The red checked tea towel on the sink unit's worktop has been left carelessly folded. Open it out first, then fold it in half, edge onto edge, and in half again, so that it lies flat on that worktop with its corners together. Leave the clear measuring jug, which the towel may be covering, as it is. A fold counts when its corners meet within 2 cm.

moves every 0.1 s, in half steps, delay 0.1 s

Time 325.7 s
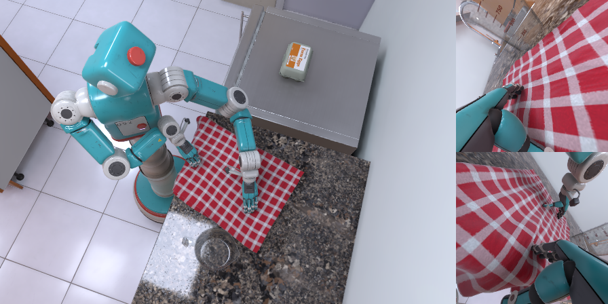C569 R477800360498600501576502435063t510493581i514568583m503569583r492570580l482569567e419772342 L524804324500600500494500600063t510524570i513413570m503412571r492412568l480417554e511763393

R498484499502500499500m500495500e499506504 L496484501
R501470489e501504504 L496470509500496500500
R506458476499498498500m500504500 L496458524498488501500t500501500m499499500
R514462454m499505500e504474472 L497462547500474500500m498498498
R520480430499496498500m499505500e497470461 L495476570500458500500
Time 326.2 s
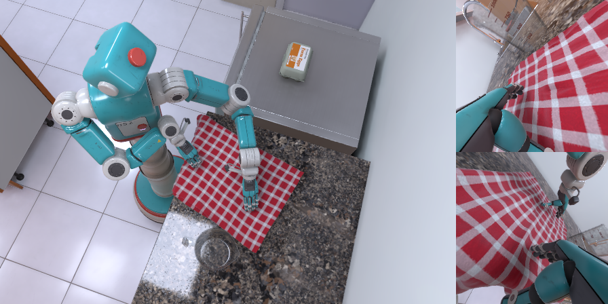C569 R478794356498600501576502435063t510493581i514567583m503566583r492570580l482569567e420770340 L524798327500600500488500599063t510524570i514413570m504414572r492412568l480417554e513759399

R525496414499494498500e494466456 L494488583500448500500e478496575
R526502409498492499500e497454453 L496492588500446500500e461516574
R526500409499492498500e503452460 L499494592501444502500
R526502409500494500500e505452467 L501494591501444502500
R525502414500494500500e511460480 L500494587502446499500
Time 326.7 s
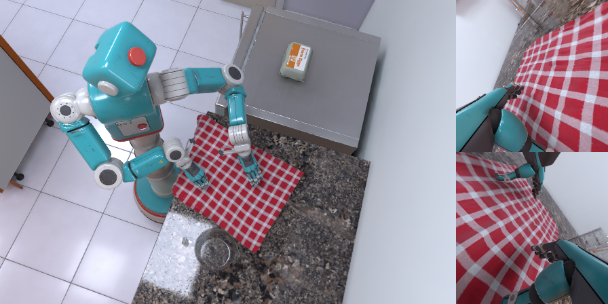C569 R485793336499600501580501440063t510493581i514568583m502570583r492570580l482569567e419762330 L524795346499600500449500586063t510525570i513413570m503412571r492412568l480417554e506761415

R524500423e514472492 L499494577502452499500
R518500439499496498500e516480498 L499494563502460499500
R511500457e516484499 L498496544502472499500
R505498474498498499500e510486499 L498498528500484500500
R501498489
